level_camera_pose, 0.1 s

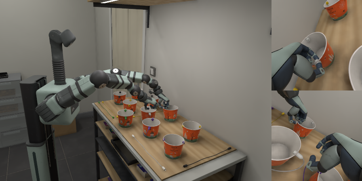R 114 539 1214, 10 96 26, 98 -13 12, 14, tips 14 21 90, 14 58 91, 6 36 62, -8 34 55. L 218 594 1349, -6 98 -20, -95 1 32, 1, tips 13 -28 90, 16 -46 91, 6 -37 56, -8 -34 51. Base. Camera 677, 1 32 95, 100 -2 0
R529635554510596526598487512014t500500500i500500500m500500500r500500500 L555649587494598480405501532001t500500500i500500500m500500500r500500500 B500500500

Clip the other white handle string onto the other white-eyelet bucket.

R529635553510596526598487512013t500499500 L553649587492598481409501542000t502488494i502510494m500500499r500500499
